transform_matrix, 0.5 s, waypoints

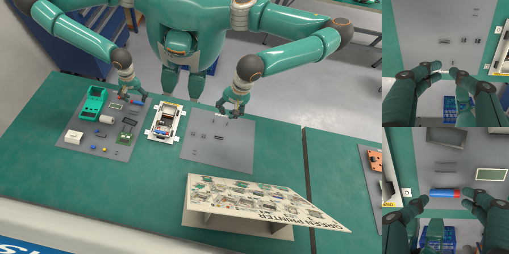R 365 -149 50, 0 1 -100, 8 -100 -1, 57, tips 0 -38 146, 12 36 146, -12 36 146. L 411 262 168, 0 0 -100, 0 -100 0, 12, tips 0 15 146, 12 -14 147, -12 -14 147. Base. Camera 815 156 761, -46 -3 -89, -21 98 8
right matrix: 0.997 0.079 -0.003 0.365 0.079 -0.997 0.010 -0.149 -0.002 -0.010 -1.000 0.050; gripper: 0.057; thumb: 0.000 -0.038 0.146; index: 0.012 0.036 0.146; middle: -0.012 0.036 0.146
left matrix: 1.000 0.005 -0.003 0.411 0.005 -1.000 -0.005 0.262 -0.003 0.005 -1.000 0.168; gripper: 0.012; thumb: 0.000 0.015 0.146; index: 0.012 -0.014 0.147; middle: -0.012 -0.014 0.147
base: 0.000 0.000 0.000

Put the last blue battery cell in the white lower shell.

right matrix: 0.998 0.070 0.006 0.365 0.070 -0.998 0.010 -0.149 0.007 -0.009 -1.000 0.030; gripper: 0.046; thumb: 0.000 -0.030 0.146; index: 0.012 0.028 0.146; middle: -0.012 0.028 0.146
left matrix: 1.000 0.005 -0.003 0.411 0.005 -1.000 -0.005 0.261 -0.003 0.005 -1.000 0.168; thumb: 0.000 0.015 0.145
